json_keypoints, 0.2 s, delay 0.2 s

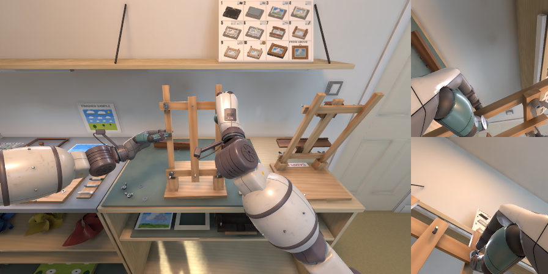R 794 -53 1241, 97 4 -25, 25 -5 97, 6, tips 22 39 154, 24 76 155, 9 54 93. L 801 155 1118, 6 -98 20, -96 0 27, 1, tips 23 -44 153, 26 -74 155, 9 -56 78. Base. Head 0 30. Camera 217 0 1443, 87 0 -50, 0 -100 0
{"right": {"points": [677.9, -57.4, 1271.3, 790.8, -52.5, 1229.0, 797.3, -53.7, 1253.7], "thumb": [22.5, 39.2, 153.7], "index": [23.6, 76.0, 155.3], "middle": [8.6, 54.3, 93.4]}, "left": {"points": [793.8, 272.6, 1093.9, 791.3, 155.3, 1120.9, 811.1, 155.4, 1115.4], "thumb": [23.2, -43.9, 153.4], "index": [25.6, -74.0, 154.8], "middle": [8.9, -55.9, 78.2]}, "base": [0.0, 0.0, 0.000], "head": [0.001, 0.525]}

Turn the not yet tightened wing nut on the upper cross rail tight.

{"right": {"points": [678.0, -57.8, 1271.2, 791.6, -53.0, 1231.5, 796.6, -54.0, 1250.8], "thumb": [39.0, 55.7, 147.7], "index": [22.5, 72.3, 153.4], "middle": [8.6, 54.3, 93.5]}, "left": {"points": [794.1, 272.4, 1093.9, 791.6, 155.0, 1120.8, 810.9, 155.1, 1115.5], "thumb": [23.4, -67.9, 144.4], "index": [28.2, -51.6, 146.4], "middle": [8.8, -55.9, 78.1]}}
